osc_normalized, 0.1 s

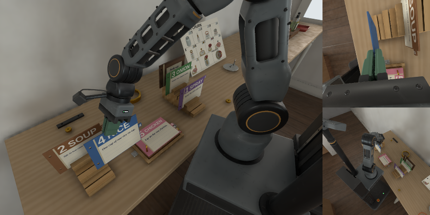R 425 202 1058, 10 49 -87, 94 -34 -9, 2. Base. Camera 134 418 1445, 35 -65 -67, -89 -46 -1

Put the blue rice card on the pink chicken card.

[-0.034, -0.138, 0.001, 0.015, 0.058, -0.012, 1.00, 0.000, 0.000, 0.000]
